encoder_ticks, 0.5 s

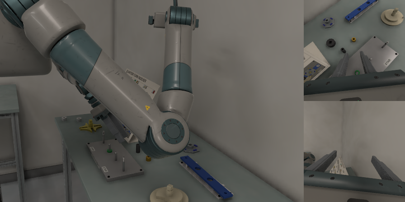R joints 37 27 -21 131 -109 57 -1, 557 -10 551, 39 92 -7, 92 -39 -3, 128. L joints 34 39 -89 133 4 -74 -121, 403 58 90, 48 -34 -81, -58 -81 0, 42. Torso joints 935. Base. Camera 26 -990 592, 41 86 -30, 91 -42 4
2472,2357,1812,3544,810,2696,2036,128,2430,2491,1038,3558,2093,1206,674,42,935,0,0,2048

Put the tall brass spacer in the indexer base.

2472,2357,1812,3546,809,2697,2038,128,2513,2404,1040,3382,2191,1339,597,42,935,0,0,2048
